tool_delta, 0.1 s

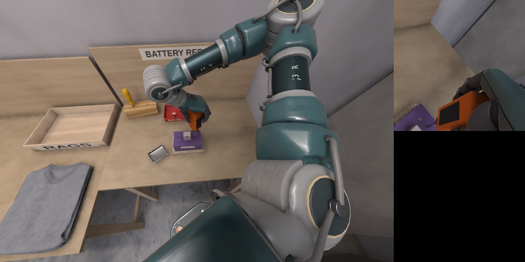R -10 410 344, 0 100 0, 92 0 38, 35, tips 5 20 123, 21 68 125, 5 74 126, -13 74 121, -28 68 109. Base. Head -35 56. Camera 650, 0 83 56, 100 0 0

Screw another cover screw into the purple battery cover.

R500498499500500483485t524545481i498482494m498483494r501494498l500500500 B500500500 E501500
